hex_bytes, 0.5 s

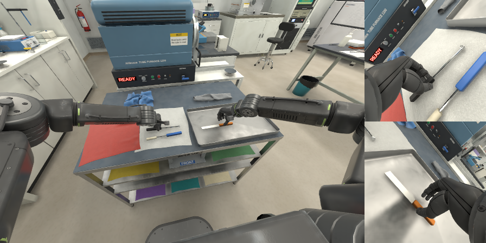R 215 471 452, 0 100 0, -39 0 92, 28, tips 12 19 105, 18 59 106, 3 60 105, -11 60 102, -23 61 92. L -127 490 427, 0 100 0, 0 0 -100, 9, tips 12 -26 105, 18 -48 105, 3 -47 105, -11 -45 102, -23 -44 92. Base. Camera 506, 0 72 69, 100 0 0

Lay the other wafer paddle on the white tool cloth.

8037F58B8800800800A6F800800800800800800800800800800800800800800800800800800800800800C5380087281180378880E7FF7928087FE79980680279B800800800800
